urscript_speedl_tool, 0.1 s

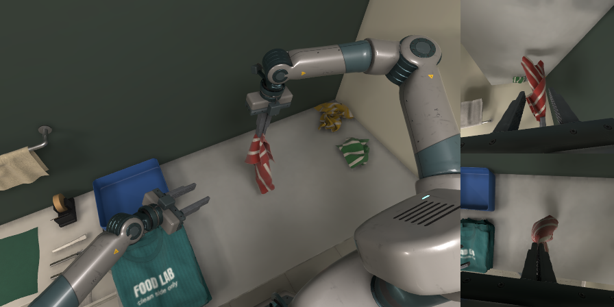R 77 693 619, -12 99 2, 93 10 36, 3. L -128 773 434, 60 49 64, -70 -7 71, 55. Base. Camera 1119, -3 79 61, 100 4 0

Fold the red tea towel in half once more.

speedl(in_tool([0.006, 0.005, -0.041, -0.08, -0.04, 0.61]), a=5) # right
rq_move(243) # right
speedl(in_tool([0.028, -0.045, 0.062, -0.11, -0.42, -0.10]), a=5) # left
rq_move(146) # left
set_base([0.000, 0.000, 0.00])
